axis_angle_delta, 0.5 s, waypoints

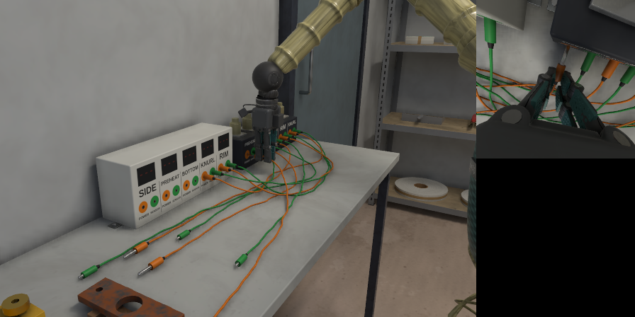R 669 -339 55, 1 -1 -100, -28 -96 0, 12. Camera 423 799 433, 26 -91 -32, -96 -28 -1

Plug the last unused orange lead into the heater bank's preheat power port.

position: 1.2 -0.4 0.0; rotation: -0.42 -0.87 0.27 0.1; gripper: 0.0
